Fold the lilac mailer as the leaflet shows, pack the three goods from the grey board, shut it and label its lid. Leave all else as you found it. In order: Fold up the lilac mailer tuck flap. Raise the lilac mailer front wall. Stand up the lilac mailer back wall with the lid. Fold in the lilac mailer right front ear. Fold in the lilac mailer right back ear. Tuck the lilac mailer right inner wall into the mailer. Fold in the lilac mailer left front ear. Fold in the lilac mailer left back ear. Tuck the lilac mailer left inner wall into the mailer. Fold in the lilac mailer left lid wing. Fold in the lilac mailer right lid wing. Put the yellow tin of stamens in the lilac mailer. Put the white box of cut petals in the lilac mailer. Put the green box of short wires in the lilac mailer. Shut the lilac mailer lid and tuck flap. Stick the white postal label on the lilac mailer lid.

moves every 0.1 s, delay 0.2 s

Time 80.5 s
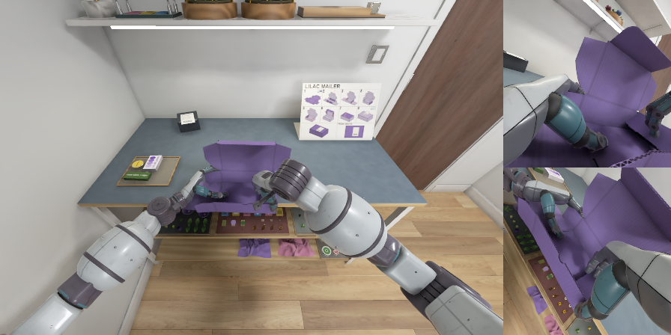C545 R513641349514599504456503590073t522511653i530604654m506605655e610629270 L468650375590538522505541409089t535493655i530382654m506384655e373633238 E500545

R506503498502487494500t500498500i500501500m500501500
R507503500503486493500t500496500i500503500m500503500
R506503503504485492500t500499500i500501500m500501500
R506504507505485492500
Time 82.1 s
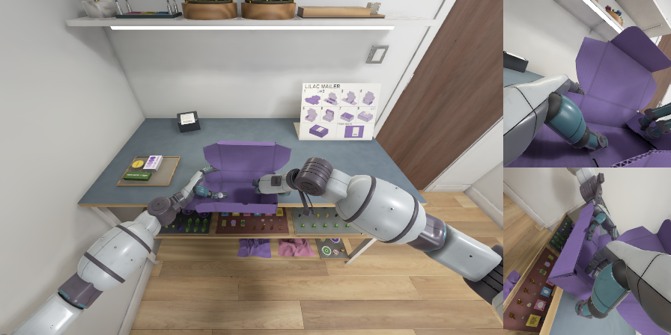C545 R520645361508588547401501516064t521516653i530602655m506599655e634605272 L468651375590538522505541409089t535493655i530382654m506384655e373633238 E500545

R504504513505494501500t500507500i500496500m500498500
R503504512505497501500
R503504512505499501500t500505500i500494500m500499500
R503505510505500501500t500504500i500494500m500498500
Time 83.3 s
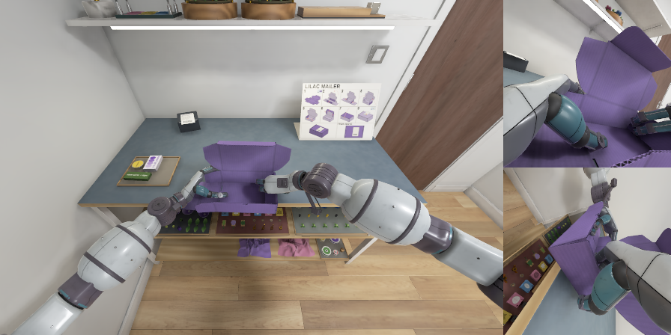C545 R523649371500576564400497503043t522529653i530594654m506591654e637606267 L468651375590538522505541409089t535493655i530382654m506384655e373633238 E500545

R501504502502500500500t500506499i500494500m500497500
R502503501502498501500t500506499i500494499m500496499
R503503501502498502500t500506499i500494499
R503502501501499502500t500506499i500493499m500496499
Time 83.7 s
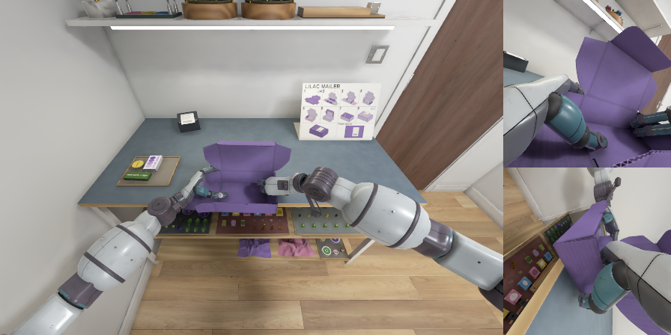C545 R523650371499574567400497502035t522534652i530590654m506589654e637606266 L468651375590538522505541409089t535493655i530382654m506384655e373633238 E500545

R502502501t500506499i500492499m500497500
Rt500505499i500491499m500497500
Rt500505499i500490499m500496500
Rt501505499i500490498m500496499
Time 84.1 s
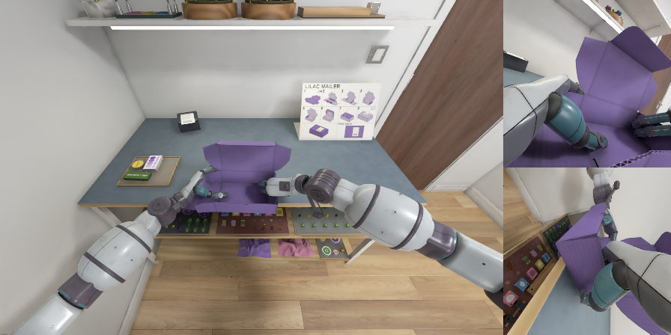C545 R523650371497573568400495501024t522542651i530588654m506584653e639605265 L469651375590538522505541409089t535493655i530382654m506384655e373633238 E500545

R502502501500499500500t501506499i500489498m500496499
R502502501500498502500t501508498i499488497m500495499
R503501501501496504500i499488497
R504500501501495504500t501510497i500487497m500495499
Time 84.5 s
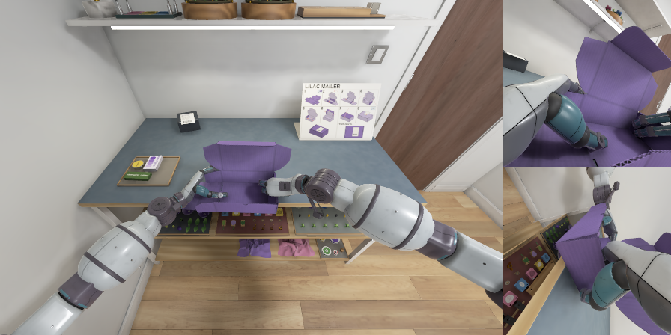C545 R523650371495573568400493499021t522543651i530587654m506582653e639605265 L469651375590538522505541409089t535493655i530382654m506384655e373633238 E500545

R504499501501495504500t501511497i500486497m500495499
R503499501501497503500t501511497i500485497m500494498
Rt500512497i500484497m500493498
Rt500513496i500483496m500492498
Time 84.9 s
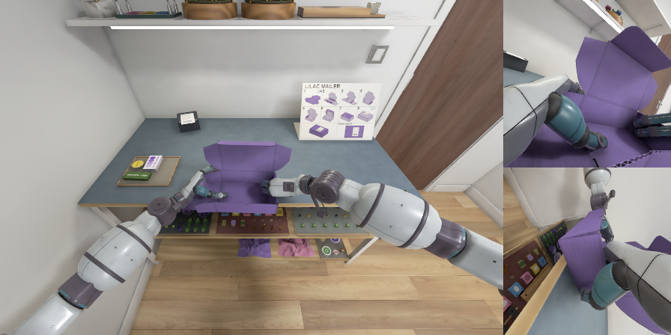C545 R524650371487571569401488493019t523545651i530586655m506582654e642601265 L469651375590538522505541409089t535493655i530382654m506384655e373633238 E500545

Rt500514495i499482495
Rt501516494i499483495m501492497
Rt501517494
hold
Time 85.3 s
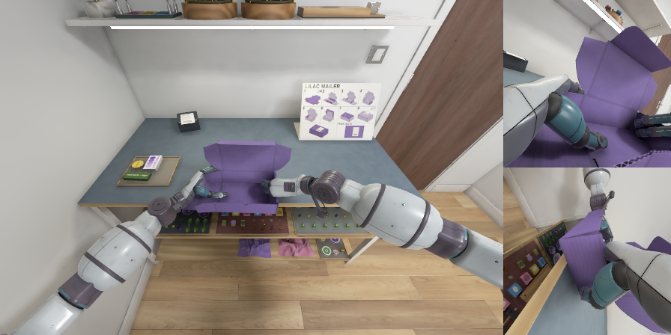C545 R524650371486571569401488493013t523546650i530581654m506578654e642600265 L469651375590538522505541409089t535493655i530382654m506384655e373633238 E500545

Rt501518494i500487496m500493498
R499500501500499501500t501519493i500487496
R499499501500499502500t501520493i500487496m500493498
R499499500500499502500t501521492i499487496m500493498
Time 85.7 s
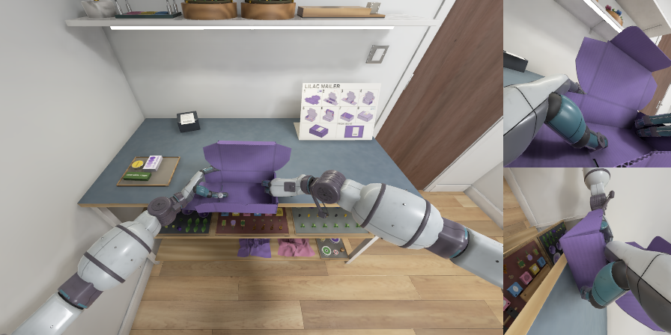C545 R524650371486571569401488492007t523548650i530576653m506575653e642600265 L468651375590538522505541409089t535493655i530382654m506384655e373633238 E500545

R498499500t501521491m500493497
R498499500500499501500t501522491i499488496m500492497
Rm501491497
Rt502523490i500487496
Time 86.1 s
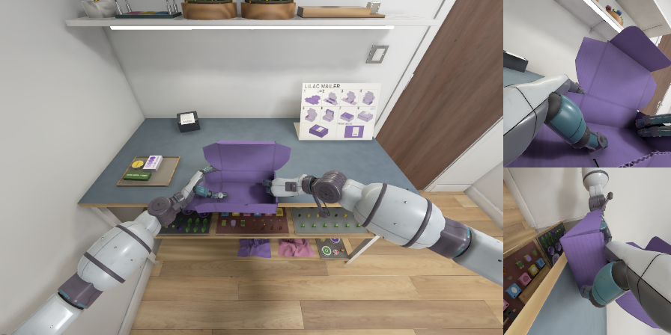C545 R524650371484571569401486492004t522549650i529573653m506574653e643599265 L468651375590538522505541409090t536493655i530382654m506384655e373633238 E500545

hold
hold
hold
R497501500501501498500
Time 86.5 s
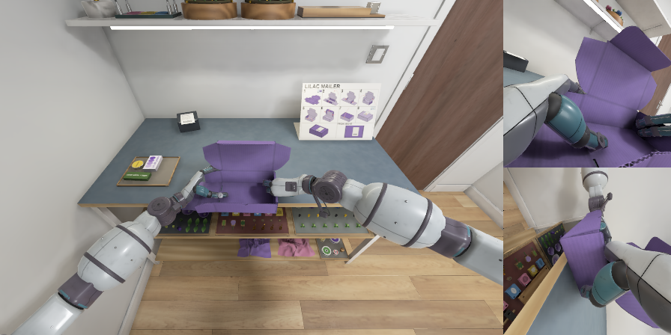C545 R524650371484570569401486491004t522549651i530573653m506574653e643599265 L468651375590538522505541409090t536493655i530382654m506384655e373633238 E500545

R496503500503503496500
R495504499505506495500
R495505499506508493500
R495509499508508493500
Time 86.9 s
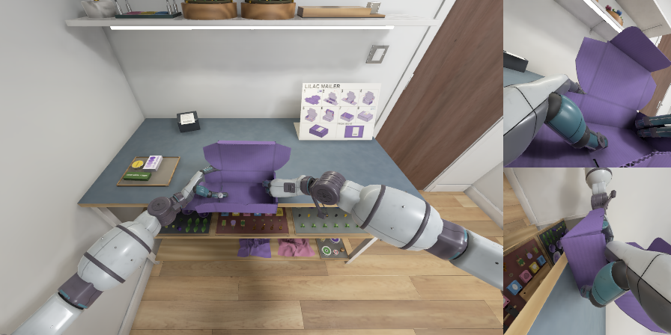C545 R524650371489569571401490494004t522549651i530573653m506573653e642601264 L468651375590538522505541409090t535493655i530382654m506384655e373633238 E500545

R496512499510507494500
R497514499509504496500t503523490i500486494
R498516500508502497500
R498516500507501498500
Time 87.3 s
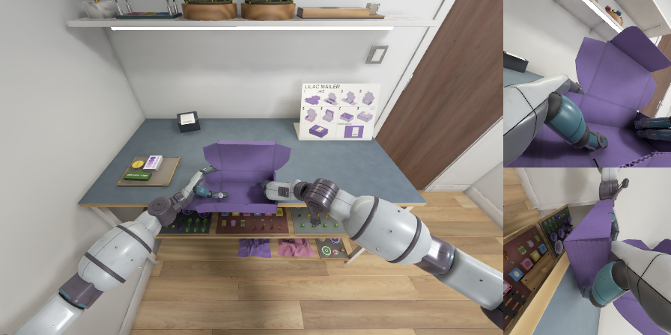C545 R524651371502563578400498504004t521549651i530572653m506573654e637612260 L468651375590538523505542409089t535493655i530382654m506384655e373634239 E500545

hold
hold
hold
R499512500
R499508500506500498500
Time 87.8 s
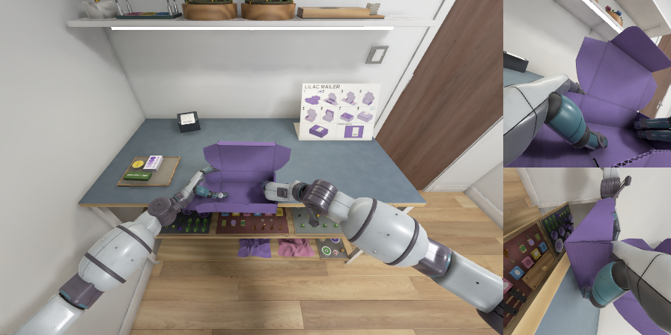C545 R524651371503563578400499505004t520548651i530571652m506573653e635614259 L468651375590538523505542409089t535492655i530382654m506384655e373634238 E500545

R499505500505500499500
R499502500504500499500t503518493i500490496m500494497
R499501500503500499500t501506498i500497499m500498499
R499500500t499500500i499500500m500501500
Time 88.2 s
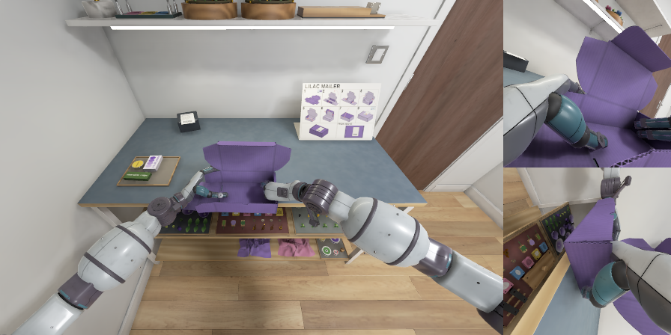C545 R524651371504563577400499505004t521548651i530572653m506573654e635614258 L468651375590538522505541409089t536493655i530383654m506384655e373633238 E500545

R499498500502500500500t499499500
R499494500500500500500t499501500i500499500
R499489499499500500500t500501500i501500500
R500484497497500500500t500500499i501501500m500502500
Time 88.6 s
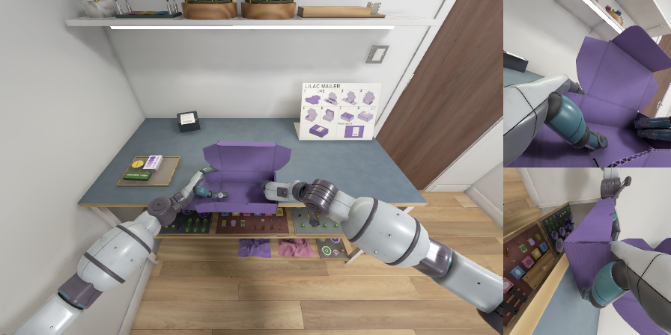C545 R524649370504563577400500505008t521545652i529573653m506574654e636613259 L468651375590538522505541409089t535493655i530383654m506384655e373633238 E500545

R500474494492500500500t500496499i500506500m500505500
R500464492488500501500i500504500m500502500
R504466492485502504500t500492500i500506500m500504500
R508472494484505508500t500494502i500505501m500503501
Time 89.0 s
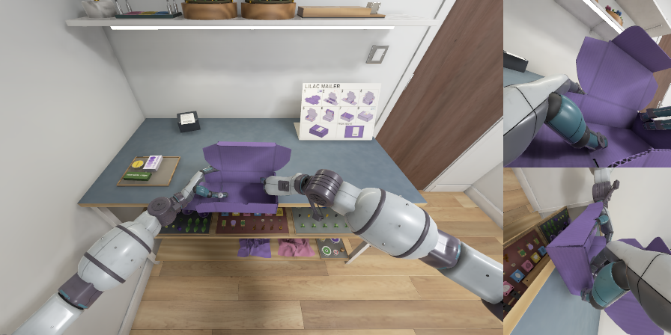C545 R524640368504569572400500505013t521543651i530576653m506577654e637610261 L468651375590538522505541409089t535493655i530383654m506384655e373633238 E500545

R510481497486508510500t501492502i500508501m500507501
R511489499487509512500m499505500
R512494501488509513500t501494501i500506501m499506500
R512494502489509513500t500498500i500502500m500501500
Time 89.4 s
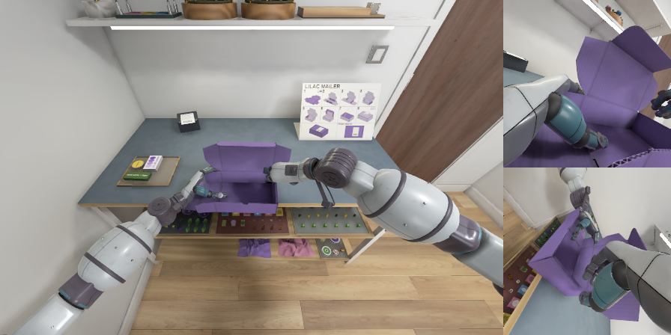C545 R527630365500582557402490515028t521535653i530584654m506582654e641602265 L468651375590538522505541409089t535493655i530383654m506384655e373633238 E500545

R512494501489510512500t500496500i500502500m500503500
R512494501489510512500t500498500m500501500
R512494501490509512500t500497500m500502500e509495490
R511495501490509513500m500502500e509495490
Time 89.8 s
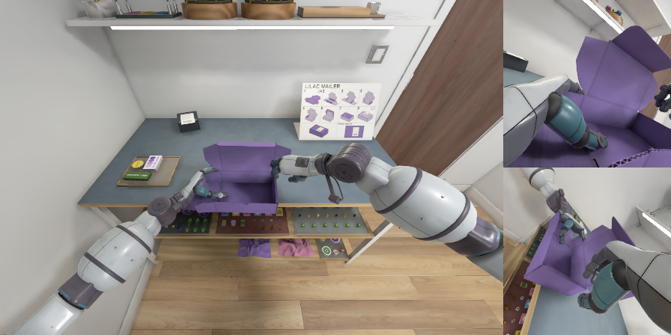C545 R532626364489591541410473534037t521530653i530588654m506586654e645600260 L468651375590538522505541409089t535493655i530383654m506384655e373633238 E500545

R512495501489510513500
R512495502489510512500t500499500
R512495501490509512500
R512495501490509513500t500499500
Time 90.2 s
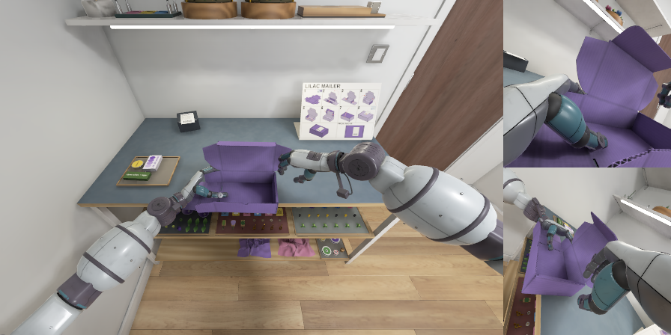C545 R537623363476593529422464551039t521529653i530588654m506588654e648598255 L468650374590538522505541409089t535493655i530383654m506384655e373633238 E500545

R512495500489510513500
R512495501489510512500t500499500i500501500m500501500
R512496502490510512500
R512497504490510512500t500499500
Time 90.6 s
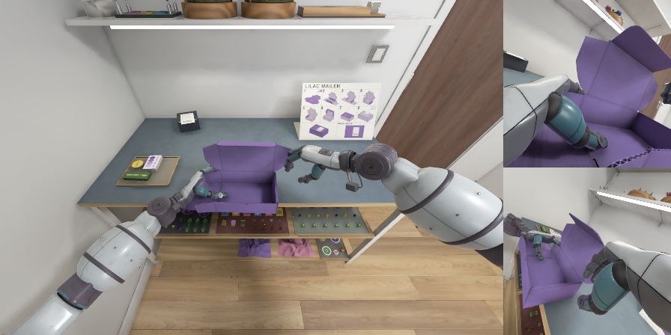C545 R541620363462591519438460567040t521528653i530588654m506588654e651596250 L468650374590538522505541409089t535493655i530383654m506384655e373633238 E500545

R510499508489510512500
R508501512488510511500t500499500m500501500
R506504517488510510500
R505505521488510510500t500499500i500501500
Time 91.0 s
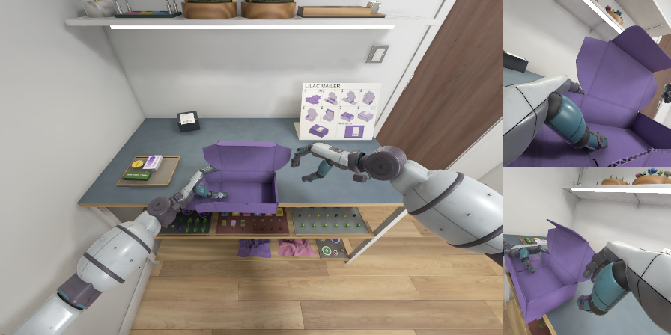C545 R545619364450586512454462580042t521527653i530589654m506589654e652596247 L468650374590538522505541409089t535493655i530383654m506384655e373633238 E500545

R505506522488510510500
R504507523488511509500t500499500m500501500
R504507523488511509500
R504507523488511509500t500499500i499501500
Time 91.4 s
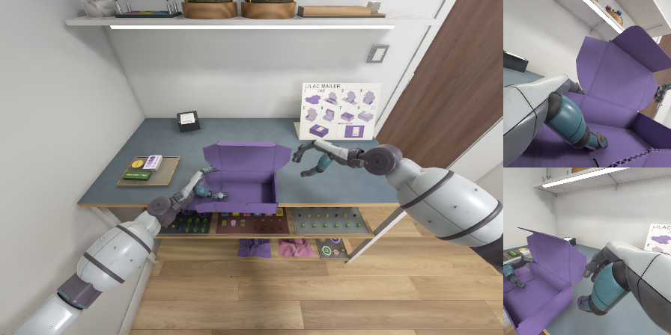C545 R547620374437577505475474593043t521526653i530590654m506590654e648602251 L468650374590538522505541409089t535493655i530383654m506384655e373633238 E500545

R505507523488511509500
R504507523488511509500i500501500
R501508525488511509500t501499500
R498508527489510509500
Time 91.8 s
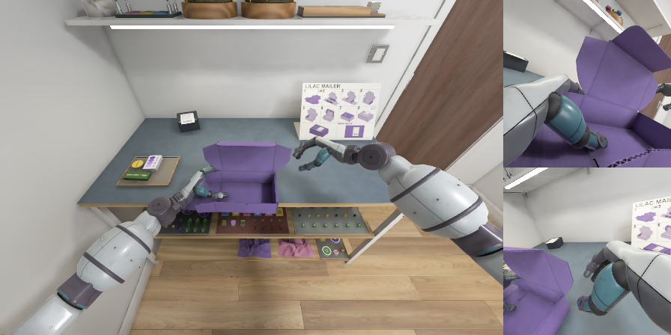C545 R548623383427568502493490599045t521526653i530591654m506591654e643606256 L468650374590538522505541409089t535493655i530383654m506384655e373633238 E500545

R491509524493507505500
R486509519497503501500
R489505512500501500500
hold
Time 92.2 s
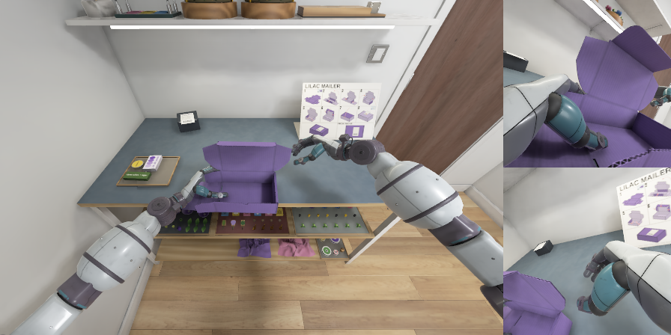C545 R546625392421561502503501600046t522525653i530591654m506591654e637609261 L468650374590538522505541409089t535493655i530383654m506384655e372633238 E500545

hold
hold
R492502502
R483504502499499500500e493501507
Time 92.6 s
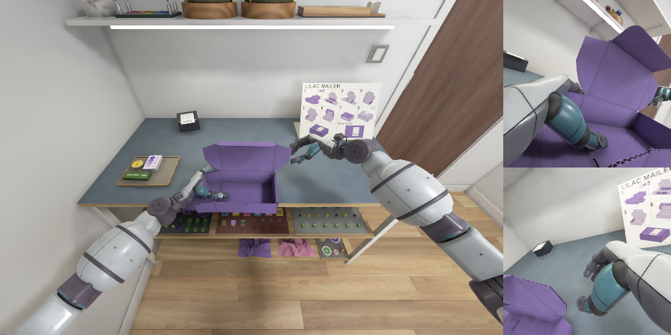C545 R544626394421561502503501600046t522525653i530591654m506591654e635611264 L468650374590538522505541409089t536493655i530383654m506384655e372633238 E500545

R478505496498497500500
R478504488498496500500
R484505476499499500500
R489503468501502500500
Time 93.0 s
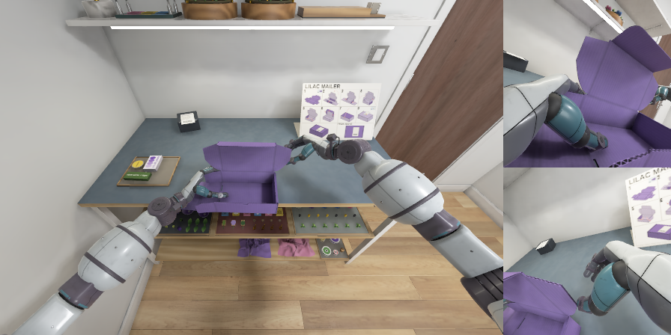C545 R537628393421561499501503600046t522525653i530591654m506591654e633612266 L469651375590538522505541409089t536493655i530383654m506384655e373633238 E500545

R483499469502503500500
R474495477503503500500i500499500
R469490492502503500500
R469489503501502500500t501501500m500499500
